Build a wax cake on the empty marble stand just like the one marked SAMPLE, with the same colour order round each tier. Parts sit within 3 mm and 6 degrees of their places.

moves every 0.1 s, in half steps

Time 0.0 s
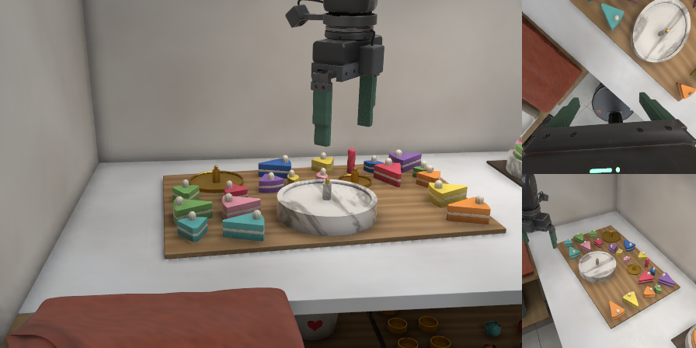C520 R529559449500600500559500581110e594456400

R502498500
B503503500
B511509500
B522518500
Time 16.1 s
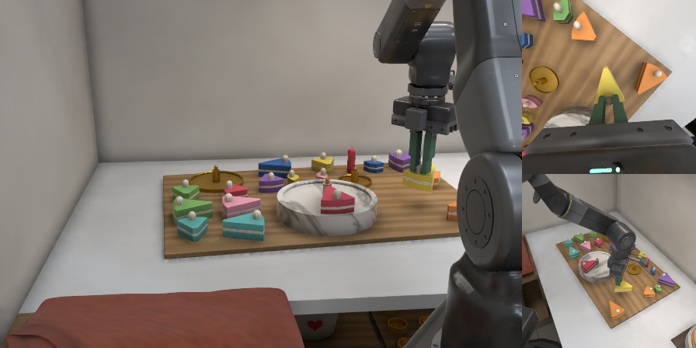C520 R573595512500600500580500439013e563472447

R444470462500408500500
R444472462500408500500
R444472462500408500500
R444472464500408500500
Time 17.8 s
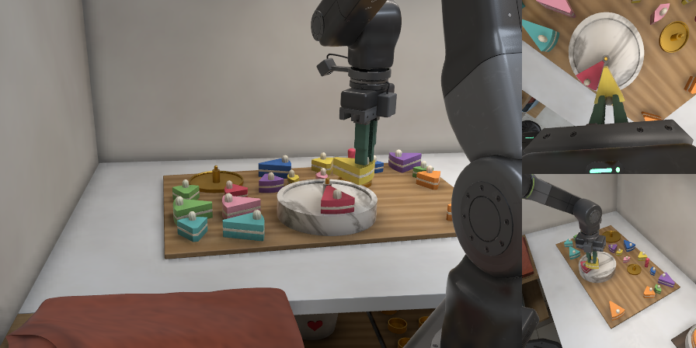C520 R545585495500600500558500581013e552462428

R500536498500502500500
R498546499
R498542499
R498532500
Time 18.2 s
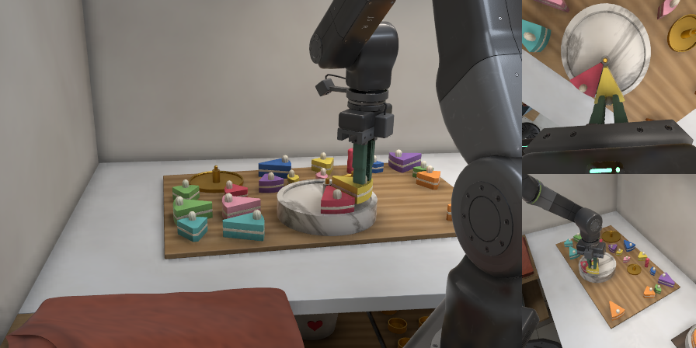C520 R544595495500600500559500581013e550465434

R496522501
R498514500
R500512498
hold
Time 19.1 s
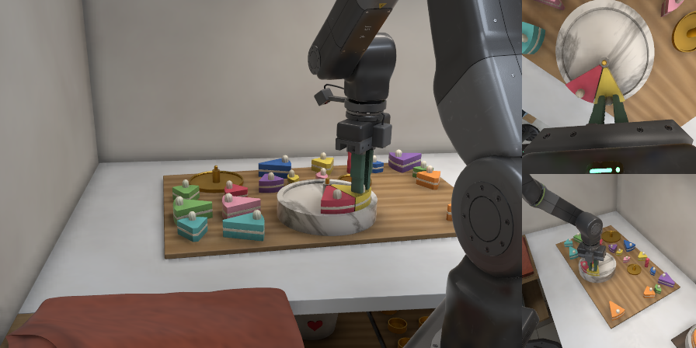C520 R544598495500600500560500580024e548467437

hold
R500494498
R500476498
R499458502502498500500
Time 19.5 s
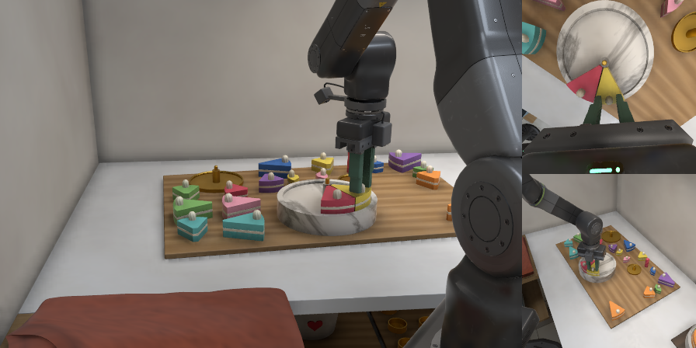C520 R544596495500600500560500580026e549467436

R493444514500492500500
R481442533500486500500
R467464563500476500500
R456490586500468500500
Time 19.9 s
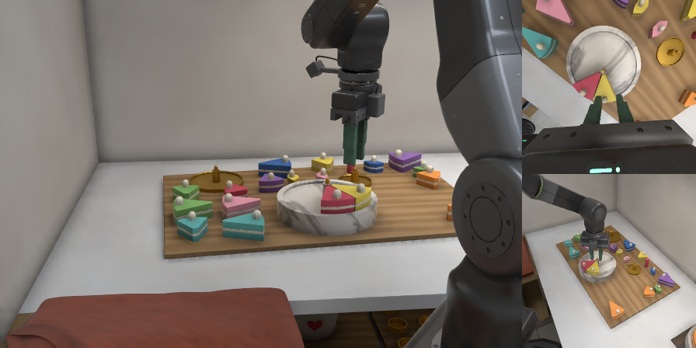C520 R540586503500600500551500586026e549466434

R448512604500462500500
R442520612500458500500
R440524614500456500500
R442524614502456501500
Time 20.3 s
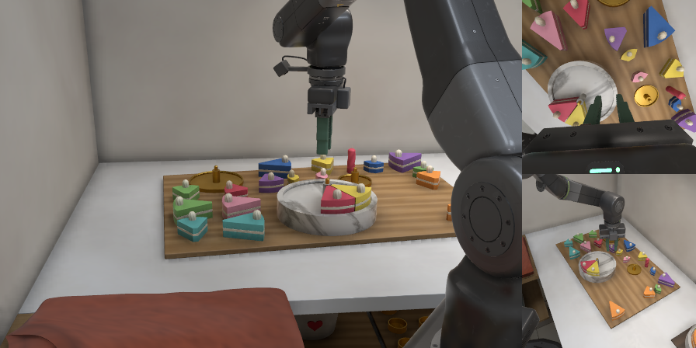C520 R528590527500600499523501597026e541479451

R442524614502458501500
R444524612502458501500
R450526602502462500500
R458526586502468500500
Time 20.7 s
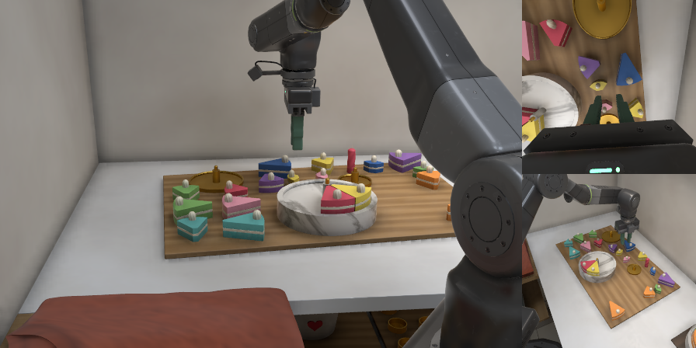C520 R518594548500600499496501600026e534499467

R470526558502478501500
R483524533502486501500
R493514512
R497504503
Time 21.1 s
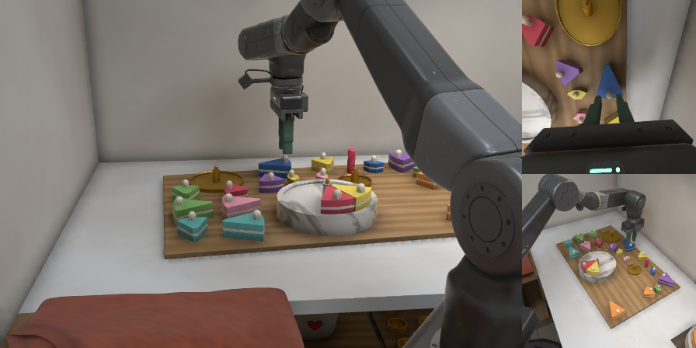C520 R513600559500600500481500598026e531510474

hold
hold
R501510498
R501520496
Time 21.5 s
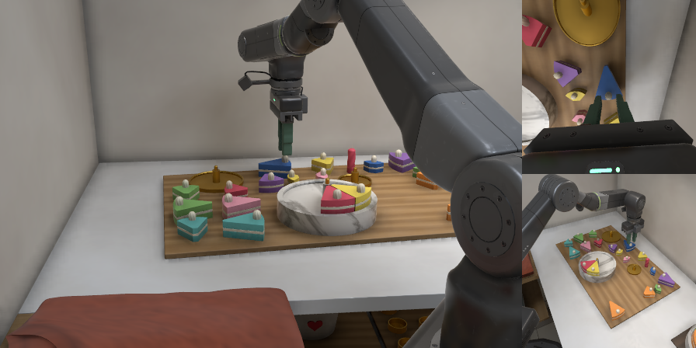C520 R513602560500600500481500598026e531511474

R501526496
R499520496500500500474
R500512498
R500502498
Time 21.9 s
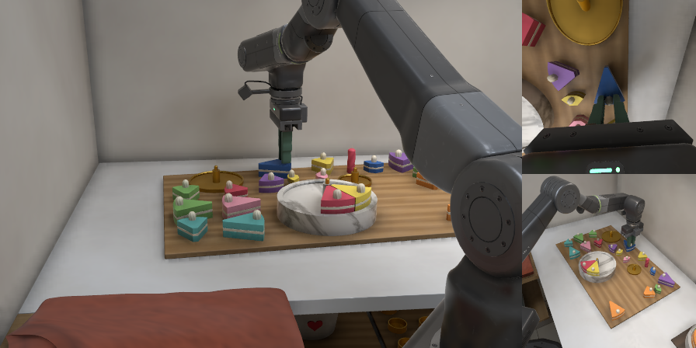C520 R512606559500600500481500598014e530513475

hold
R501494498
R503478495
R507458488
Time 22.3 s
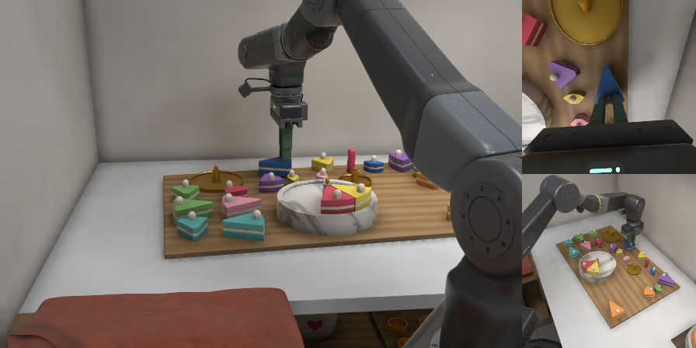C520 R513604559500600500481500598013e530512475

R521444466
R538442442500502500500
R555448419
R568458402
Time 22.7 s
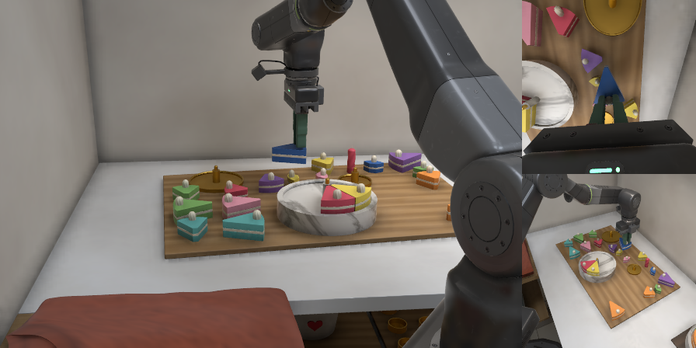C520 R522593546500600501482499598013e536495466

R572464395
R572466395498502500500
R570466396
R571468397
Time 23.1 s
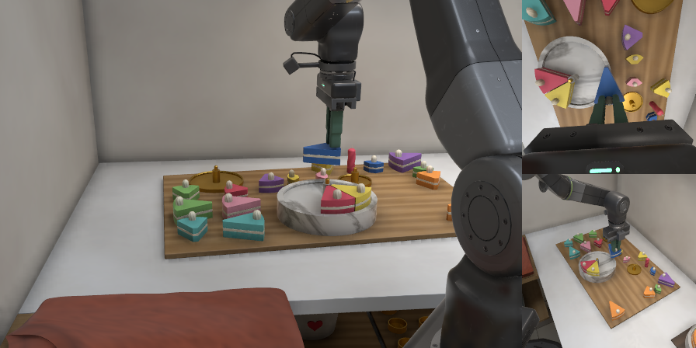C520 R536586524499600500483500599013e545476450

R564474405
R555482419500502498500
R540496442
R524508464
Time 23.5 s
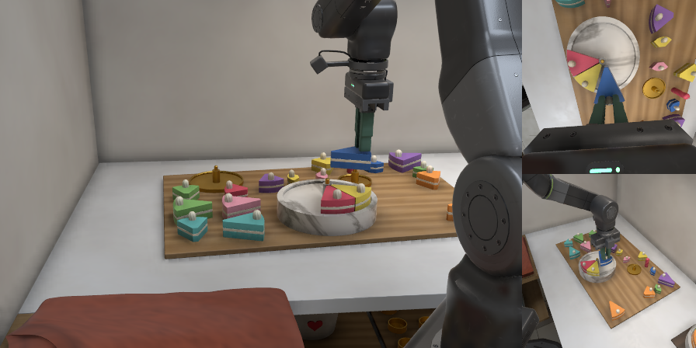C520 R547584509500600500484500599013e552467437

R510508483
R503502493
hold
hold
R500516498
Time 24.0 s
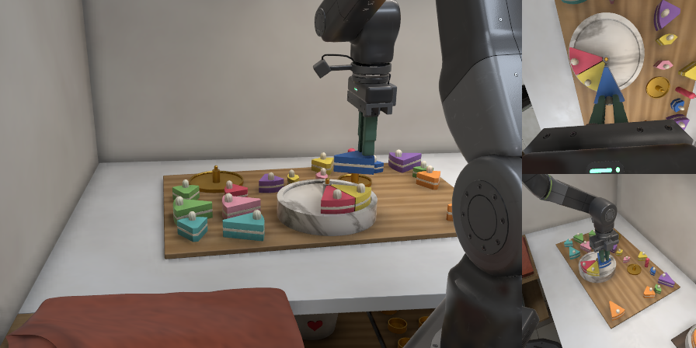C520 R547585507500600500484500599013e552466437

R500536500500498500500
R500546500
R500544498
R497532497
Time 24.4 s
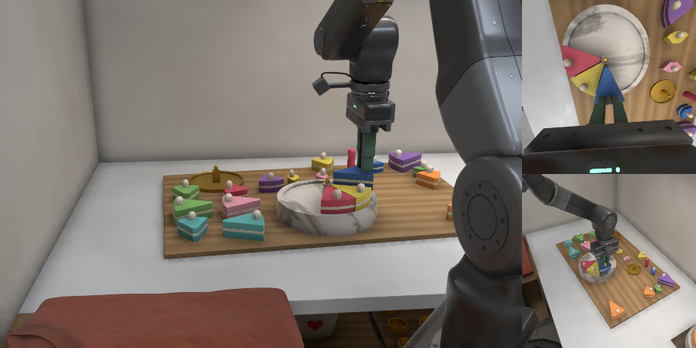C520 R547594508500600499483501599013e551470442

R495520497
R497514497
R499512496
R499506496
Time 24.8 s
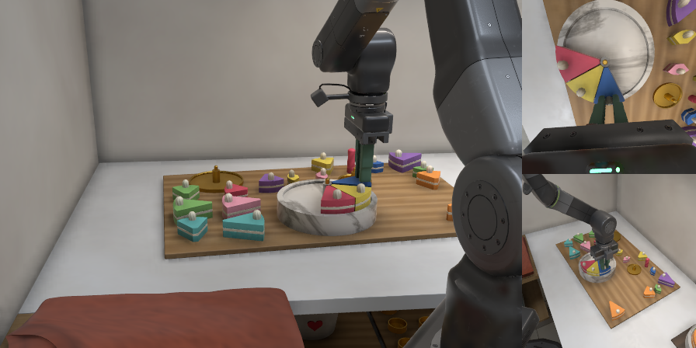C520 R547598508500600500483500599013e549472444

hold
hold
R501498498
hold
hold
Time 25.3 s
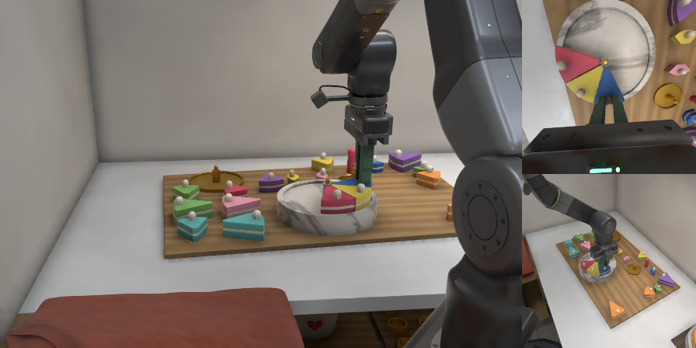C520 R547598508500600500483500599013e549472444

R500498498500500500513
hold
hold
hold
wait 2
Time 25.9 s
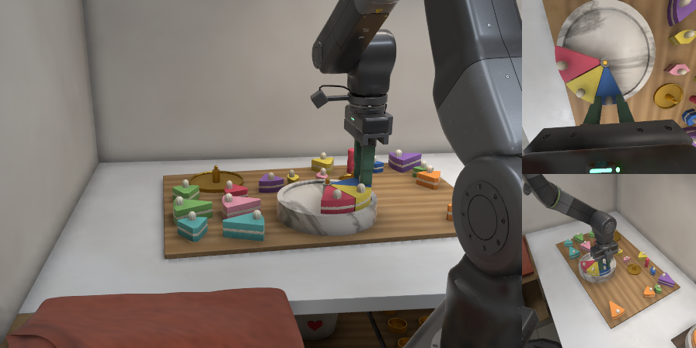C520 R547598508500600500483500599026e549472445

R500490498
R497472497
R489456496
R472448496
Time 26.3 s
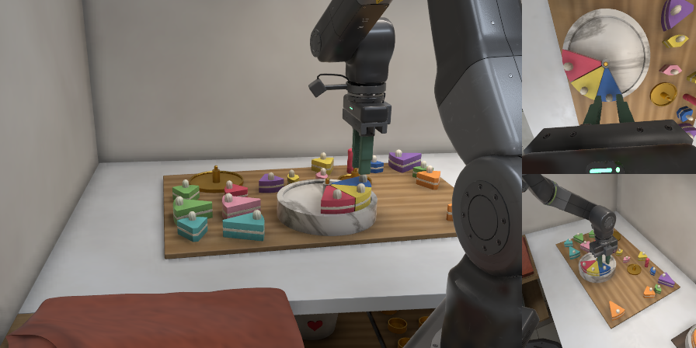C520 R545592507500600500483500599026e550470441

R449456493
R424476491
R403496490
R391510490
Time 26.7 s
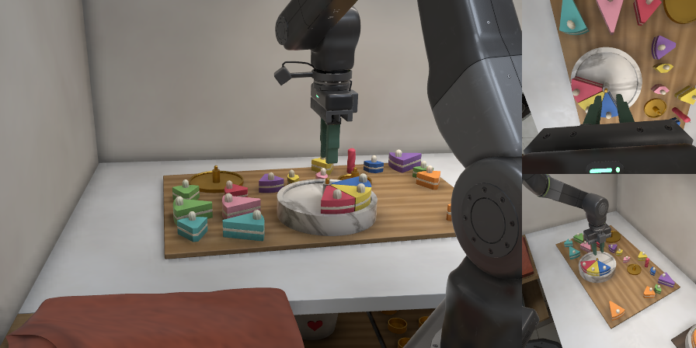C520 R528588506500600500483500599026e544469438

R385516490
R382516488
R384518488500502502500
R386518487
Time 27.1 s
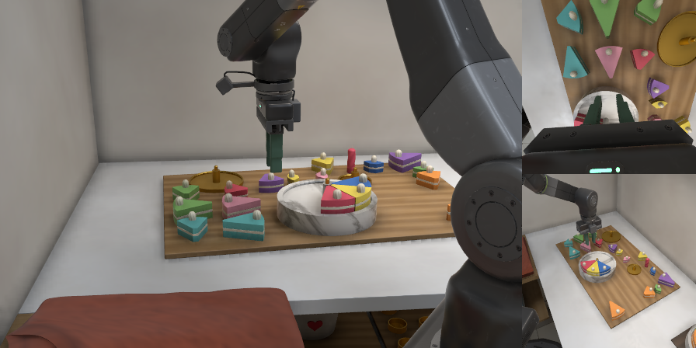C520 R503592505500600500484500599026e531474439

R397522489
R414526491
R439530494
R464530496
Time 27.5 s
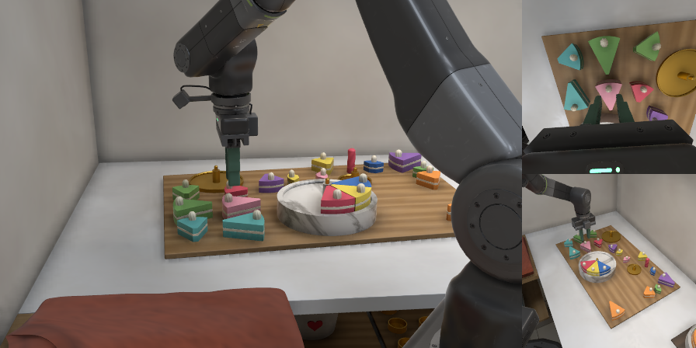C520 R487597504500600500484500599026e521480440

R485522497
R495510497
hold
hold
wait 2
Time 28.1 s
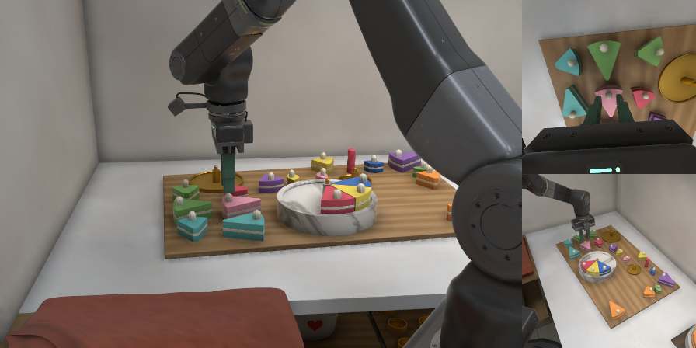C520 R485600503500600500484500599026e519482441

R502498500
hold
R502498500
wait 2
R501510498
R501522498
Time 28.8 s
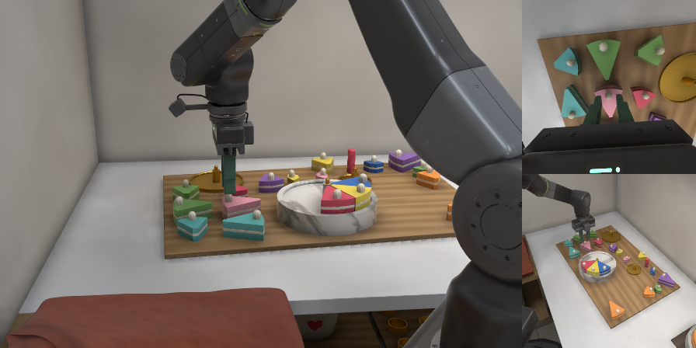C520 R485601504500600500484500599026e518482441

R501528498
R501522498500500500474
R501512496
hold
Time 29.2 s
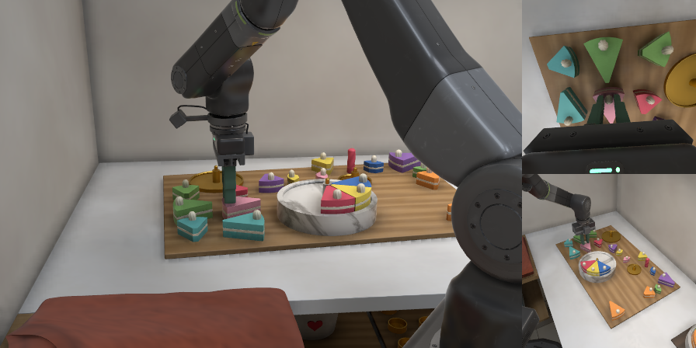C520 R485606503500600500484500599014e517484443

hold
R502496500
R504480501500504500500
R509458502500510500500
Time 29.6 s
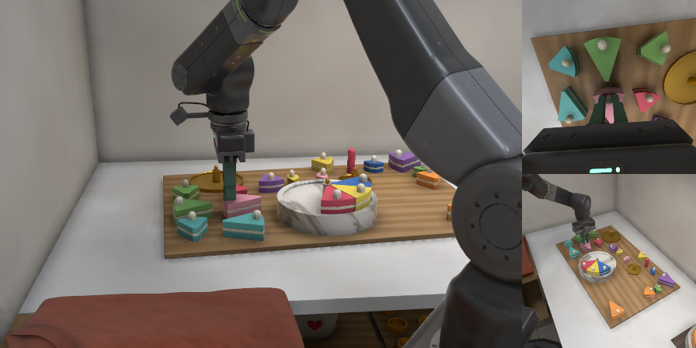C520 R485603504500600500486500599013e517484443

R524444505502528500500
R542442511500550500500
R561450517500572500500
R574464520500588500500
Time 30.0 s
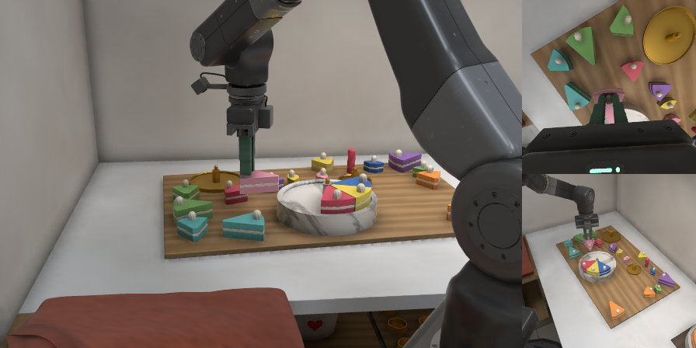C520 R496593507500600500527500596013e525477440

R579474521500594500500
R577478521500596500500
R577478521500596498500
R579478521500596498500
